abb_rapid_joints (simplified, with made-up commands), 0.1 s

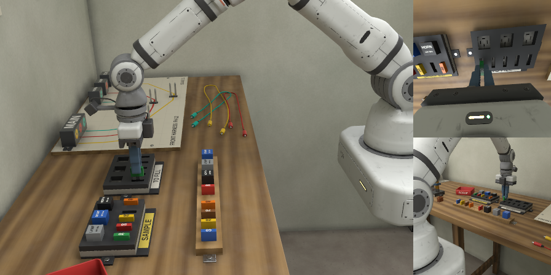R joints -5 44 84 0 52 7, 681 57 66, 1 0 -100, -3 -100 0, 8. Torso joints 453. Camera 533 1019 558, -2 -91 -41, -100 3 -4
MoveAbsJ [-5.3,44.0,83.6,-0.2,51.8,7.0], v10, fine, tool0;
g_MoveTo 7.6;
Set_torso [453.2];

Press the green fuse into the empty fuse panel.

MoveAbsJ [-5.4,44.7,83.8,-0.2,51.0,7.1], v50, fine, tool0;
g_MoveTo 0.0;
